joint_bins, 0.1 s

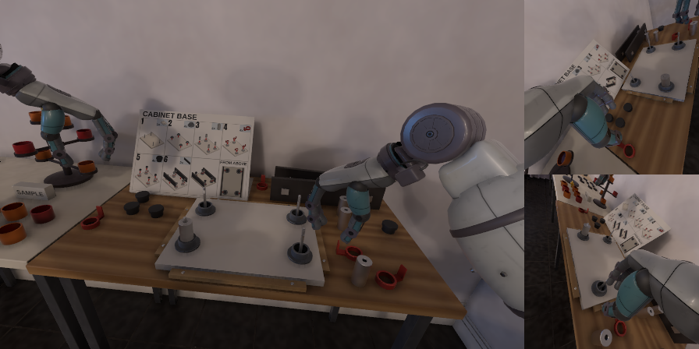R joints 93 41 -38 111 82 -88 -10, 706 -117 139, 0 0 -100, 41 91 0, 41, tips 21 27 153, 34 88 155, 9 89 154. L joints 106 91 -52 117 96 -70 6, 612 458 219, 0 -1 -100, -92 38 0, 52, tips 21 -22 154, 34 -94 155, 9 -94 154. Torso joints 290. Camera 282 -114 436, 85 32 -43, 38 -93 5

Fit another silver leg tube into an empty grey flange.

124 134 131 126 129 131 125 87 128 128 128 128 128 128 128 128 128 128 128 128 128 128 128 128 111 128 128 128 128 128 128 128 128 128 128
